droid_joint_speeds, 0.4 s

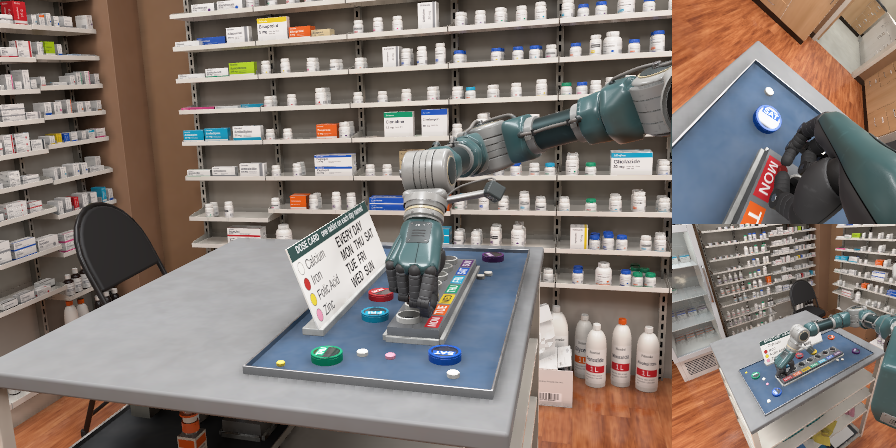R joints 67 49 -77 110 78 -55 -6, 492 -43 38, 0 -1 -100, 42 91 -1, 0, tips 18 35 106, 19 57 108, 6 44 66, -9 40 59, -21 40 53. Torso joints 704. Base. Camera 701 883 379, -9 -97 -21, -99 10 -5

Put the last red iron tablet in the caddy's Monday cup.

[-0.01, 0.03, 0.04, -0.19, 0.16, 0.00, -0.27, 0.99, 0.000, 0.000, 0.000, 0.000, 0.000, 0.000, 0.000, 0.003, -0.004, 0.000, 0.000, 0.000, -0.001, 0.003, -0.002, 0.000, 0.000, 0.000, 0.000]
